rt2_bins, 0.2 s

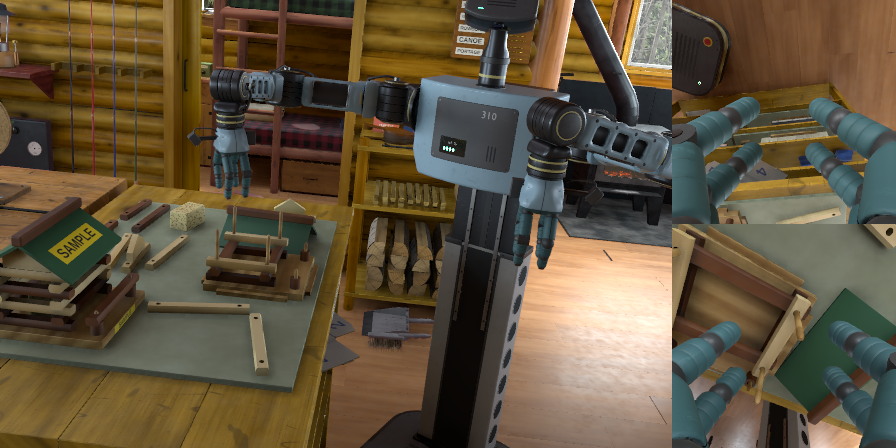R 495 -383 191, -4 3 -100, -52 -85 0, 58, tips 19 -37 131, 19 37 131, -19 37 131, -19 -37 131. L 505 287 236, 0 0 -100, 93 37 0, 32, tips 19 24 131, 19 -24 131, -19 -24 131, -19 24 131. Base. Camera 1554 584 629, -79 -51 -34, -57 82 8

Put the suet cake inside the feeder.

0 114 95 122 127 127 157 123 128 128 128 128 128 128 128 128 128 128 128 128 128 128 128 128 128 128 182 128 128 128 128 128 128 128 128 128 128 128 128 128 128 128
